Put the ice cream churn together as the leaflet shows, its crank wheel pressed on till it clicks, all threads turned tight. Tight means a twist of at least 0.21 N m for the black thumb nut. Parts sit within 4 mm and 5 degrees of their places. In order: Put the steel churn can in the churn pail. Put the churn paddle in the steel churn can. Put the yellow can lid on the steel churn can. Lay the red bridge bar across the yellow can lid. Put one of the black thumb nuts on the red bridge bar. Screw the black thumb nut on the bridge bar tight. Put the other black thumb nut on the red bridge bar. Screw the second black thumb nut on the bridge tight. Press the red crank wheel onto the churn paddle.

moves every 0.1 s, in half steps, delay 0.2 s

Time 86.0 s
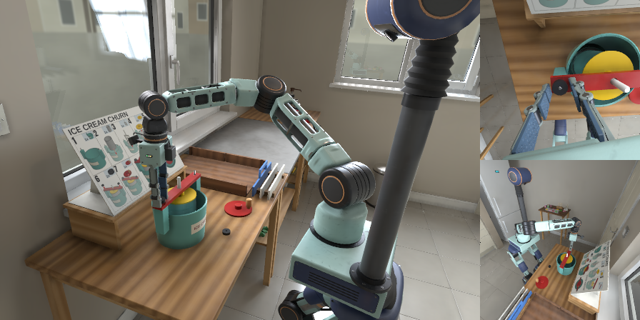C524 R444620445500600500502500600038e523549483

R500500500500488500500
hold
R500500500500500500481
hold
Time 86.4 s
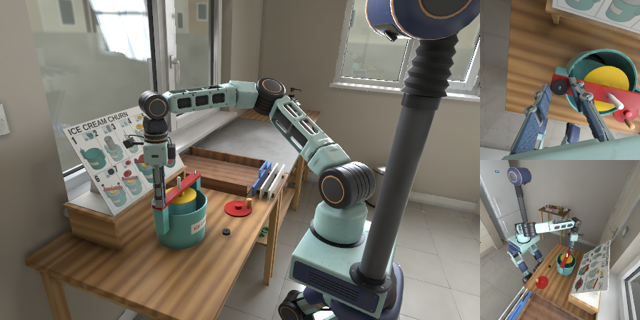C524 R444620445500600500486500599038e523550484

R500500500
hold
hold
hold
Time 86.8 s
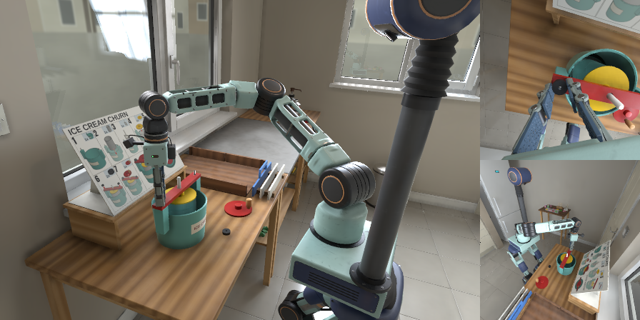C524 R444620445500600500486500599027e523550484

R498500499500506500500
R500500500500530500490e499498497
R500500500500560500500
R500500500500588500500
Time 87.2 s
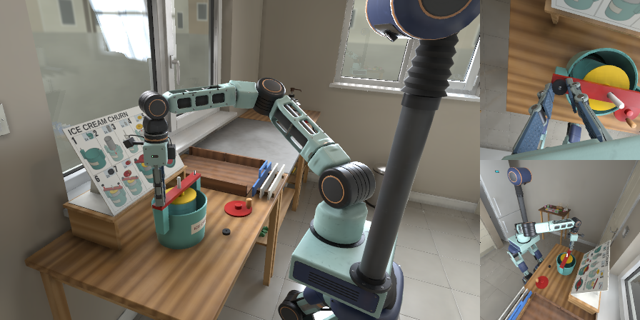C524 R444620445500600500495500600026e523550484

R499500502500602500500e505470483
R499500502500610500500
R499500502500612500500e506470481
R499500502500612500500
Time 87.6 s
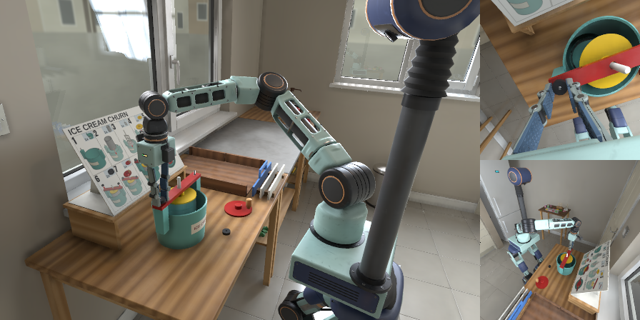C524 R444621445500600500562500578026e524544480

R499500502500612500500
R501500503500612500500e506468475
R501500503502612501500
R501500503502612501500
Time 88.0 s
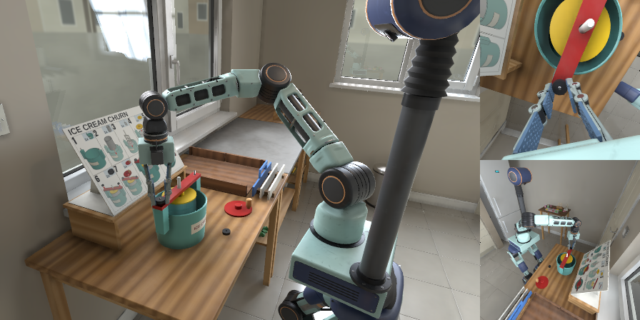C524 R444621445500600499600500506026e526537475

R503500503500614500500e504470469
R503500503500610500500
R503500503501610498500
R503500503501612498500e501476468
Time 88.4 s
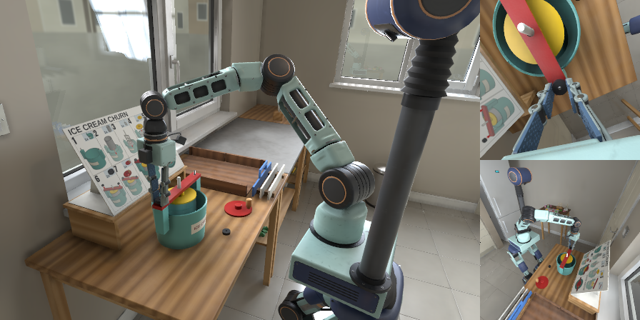C524 R444621445500600499572500431026e527530468

R504500502501612498500
R504500502500612500500
R504500502500612500500e501482468
R504500502500610500500
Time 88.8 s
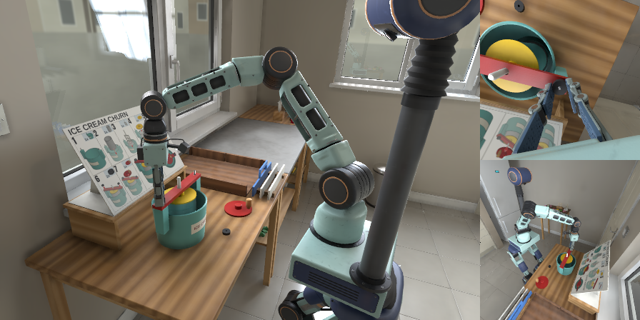C524 R444621445500600500496500400026e527525461

R504500500500612500500
R504500500500612500500
R504500500500612500500e499486471
R503500499500612500500
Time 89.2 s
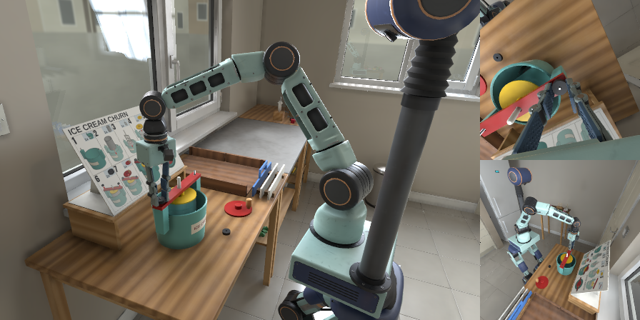C524 R444621445500600500424500435026e527522453

R503500499500610500500
R503500499499612502500
R503500499499612502500
R503500499499612502500e500494478
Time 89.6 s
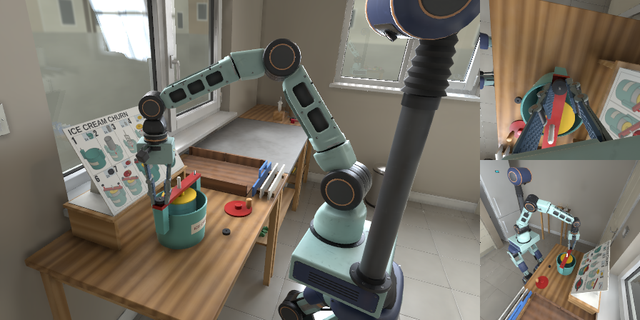C524 R444621445500600500401500513026e526519447

R501500498500608500500
R501500498499594502500
R500500500499578502500
R500500500500544500500
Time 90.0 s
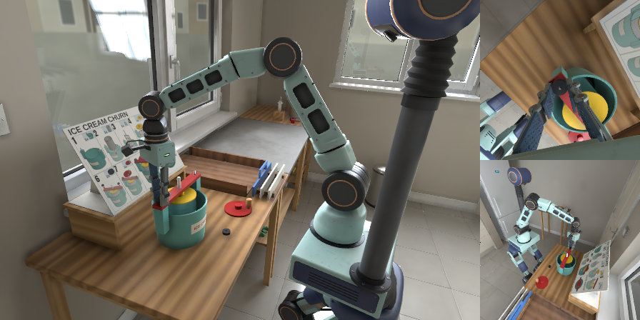C524 R445621445500600500439500579026e526518442

hold
hold
R500500500500502500512
hold
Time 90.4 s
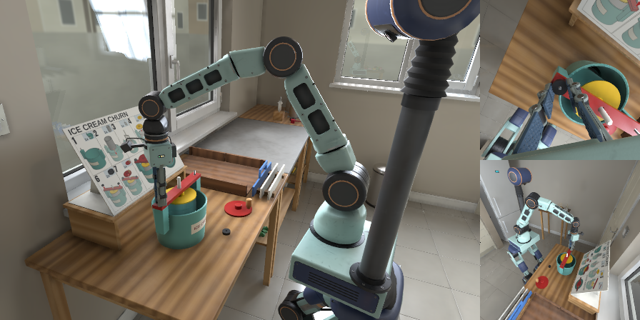C524 R445621445500600500454500589026e526518441

hold
R500500500500502500500
hold
hold
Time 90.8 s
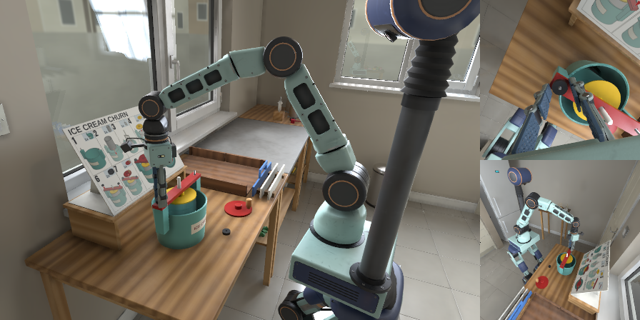C524 R445621445500600500455500589038e526518441

R500478500
R502454501500498500500
R504446500500492500500
R509454504500486500500
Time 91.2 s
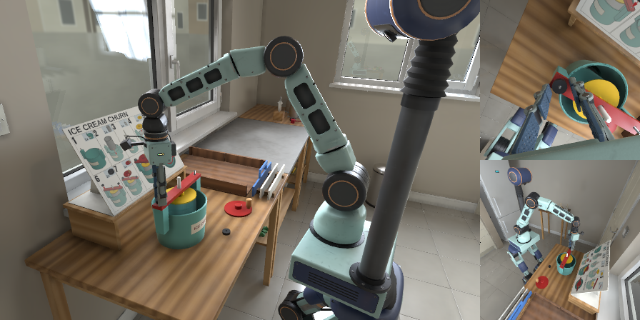C524 R445617445500600500455500589038e527517440

R526472515500478500500
R549488527500468500500
R572498539500460500500
R587500546501454498500
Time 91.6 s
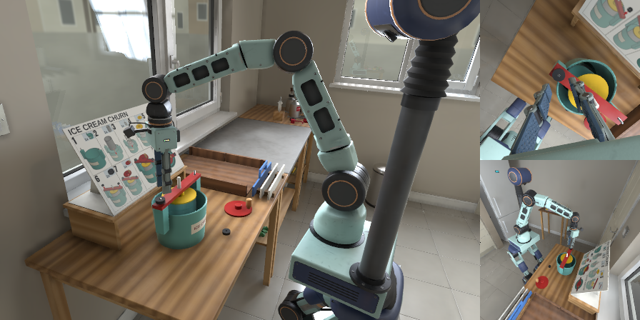C524 R450610448500600500441500581038e534513440

R594500551501450498500
R590500549498450499500
R592504550499448497500
R594510551501446498500
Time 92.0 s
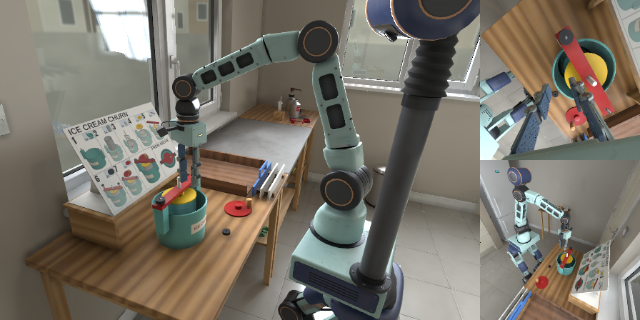C524 R469610458499600500416500555039e549507438

R587526546501442498500
R578544542501436498500
R561568535501434498500
R540586523501436498500e491506535
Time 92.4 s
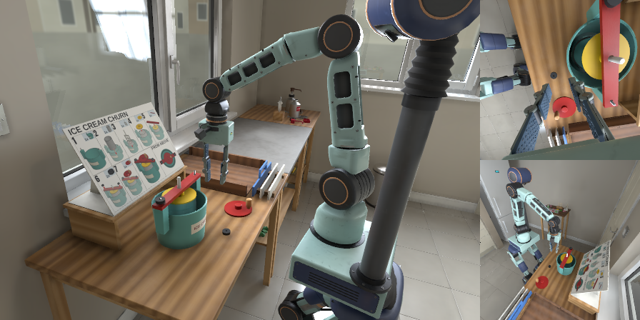C524 R489616468500600499401500514038e558504434

R523600512501438498500e477514553
R511602505500444500500e465520561
R503602499502450501500e458526563
R500596500502454501500
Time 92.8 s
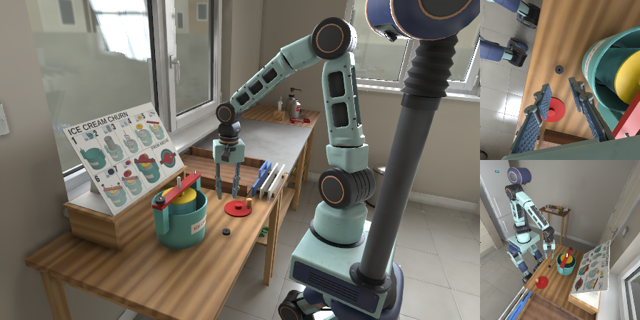C524 R495636472500600499405500469038e554507445

R500584500502460501500
R500564500502470501500
R501544498500480500500
R500528500500488500500
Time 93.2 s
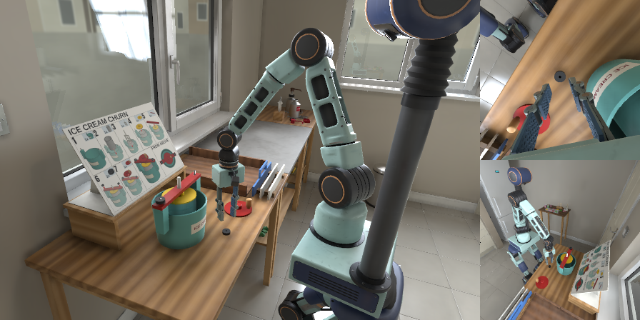C524 R495654472500600500418500443038e545514456

R500512500500494500500
hold
hold
hold
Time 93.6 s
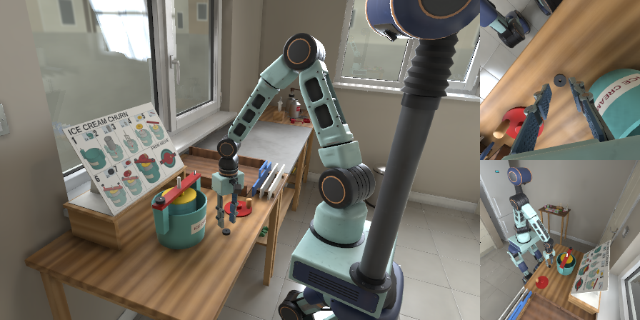C524 R495658471500600499422500438038e543516458

R500516500
R500532500
R500538500
R500534500
R501526498
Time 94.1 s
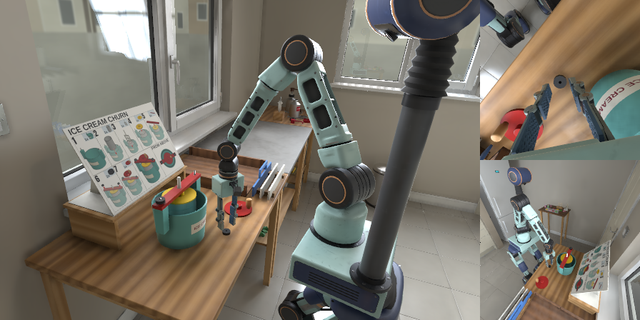C524 R495662471500600499422500438038e539518461

R500520500
hold
hold
hold
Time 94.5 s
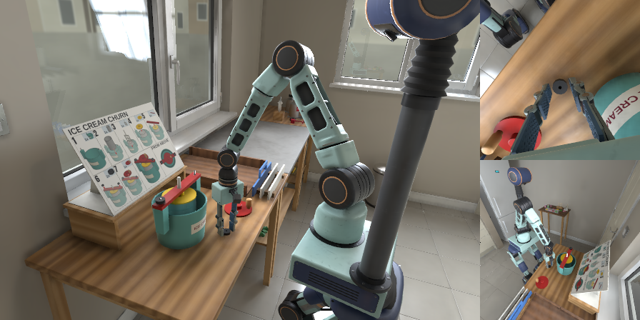C524 R495668471500600499422500438038e536521462

R500500500502500501481
hold
hold
hold
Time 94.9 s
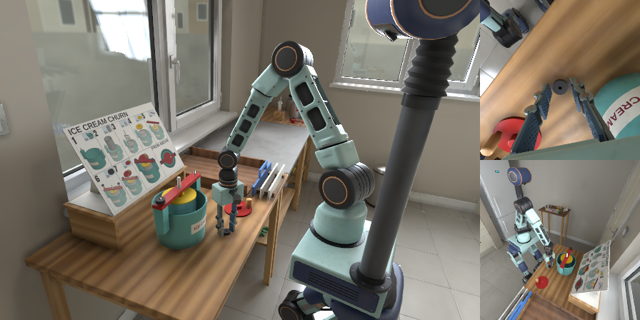C524 R495668471500600500422500438034e535520461

hold
hold
hold
hold
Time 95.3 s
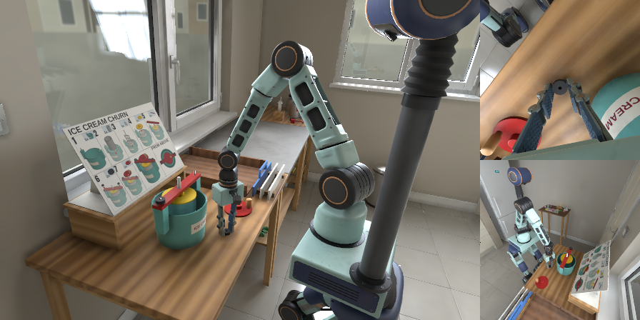C524 R495668471500600500422500438028e536520461

R500474500500498500500
R498448504500490500500
R493436510500462500500
R488436519498432499500
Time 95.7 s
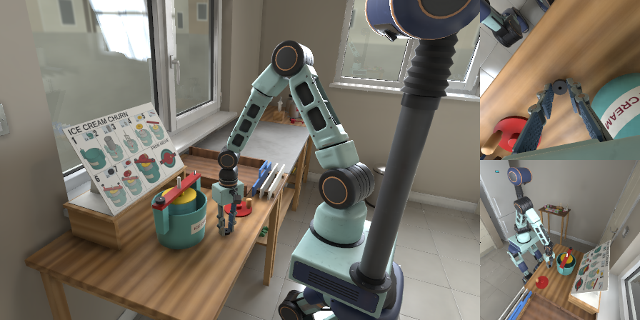C524 R495664472500600500423500437028e540517460

R483440525499412497500e549492518
R481444529500402500500
R480448531500396500500
R481448529500398500500
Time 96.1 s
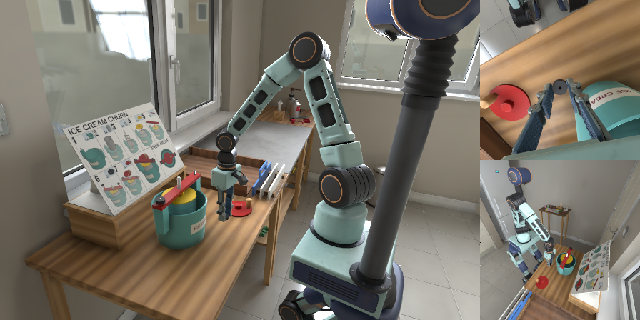C524 R492650476500600500465500406028e550515462

R481448529501396498500
R481448529501396498500e530510528
R481448529500396500500e530514532
R481448529500398500500e527516533
